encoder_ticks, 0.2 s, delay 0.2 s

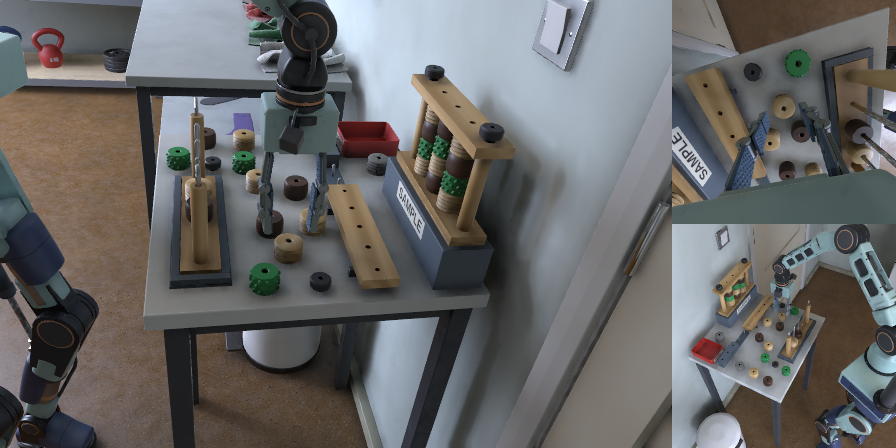R joints 11 50 22 89 -24 46 -92, 582 40 73, 0 0 -100, -92 -39 0, 54. Torso joints 417. Camera 726 -631 541, -9 82 -57, 98 19 11
2174,2622,2300,3060,1777,2566,1001,54,417

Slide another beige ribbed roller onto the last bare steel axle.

2167,2654,2288,3056,1765,2536,1008,54,417
